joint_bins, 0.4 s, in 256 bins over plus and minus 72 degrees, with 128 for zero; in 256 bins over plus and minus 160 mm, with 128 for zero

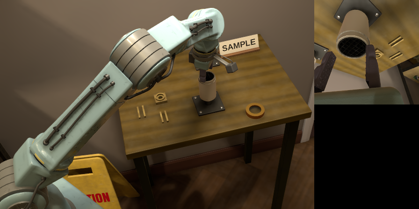R joints 31 52 41 78 -51 75 -113, 656 -88 141, -2 7 -100, -97 -24 0, 53. Torso joints 531. Camera -33 -602 922, 48 51 -71, 63 -77 -13

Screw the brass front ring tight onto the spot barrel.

129 126 129 129 129 130 127 189 128
